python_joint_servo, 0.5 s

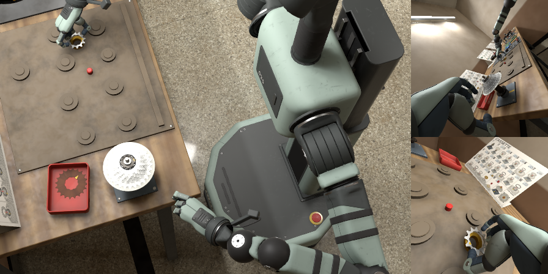R joints 107 67 58 79 38 -25 -86, 540 -386 878, -9 21 -97, 92 39 0, 29, tips 13 12 91, 13 69 92, 5 38 53, -8 36 47. L joints 165 101 28 133 42 -16 -97, 406 207 1000, 27 -39 -88, -50 73 -47, 31, tips 13 -9 91, 13 -69 91, 5 -37 62, -8 -34 56. Torso joints 695. Base. Camera 506 592 2453, -13 -35 -93, -95 31 1
right.servo_j([1.873, 1.173, 1.018, 1.380, 0.666, -0.434, -1.494])
right.gripper.move(0.029)
right.move_thumb(0.013, 0.012, 0.091)
right.move_index(0.013, 0.069, 0.092)
right.move_middle(0.005, 0.038, 0.053)
right.move_ring(-0.008, 0.036, 0.047)
left.servo_j([2.883, 1.767, 0.482, 2.319, 0.732, -0.271, -1.692])
left.gripper.move(0.031)
left.move_thumb(0.013, -0.009, 0.091)
left.move_index(0.013, -0.069, 0.091)
left.move_middle(0.005, -0.037, 0.062)
left.move_ring(-0.008, -0.034, 0.056)
torso.move(0.695)
base.move(0.000, 0.000, 0.000)

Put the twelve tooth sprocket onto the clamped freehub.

right.servo_j([1.943, 1.180, 1.065, 1.382, 0.785, -0.446, -1.508])
right.gripper.move(0.013)
right.move_thumb(0.013, 0.017, 0.090)
right.move_index(0.014, 0.062, 0.090)
left.servo_j([2.884, 1.766, 0.481, 2.319, 0.732, -0.271, -1.691])
left.move_thumb(0.012, -0.009, 0.091)
left.move_index(0.013, -0.068, 0.091)
left.move_ring(-0.008, -0.033, 0.056)
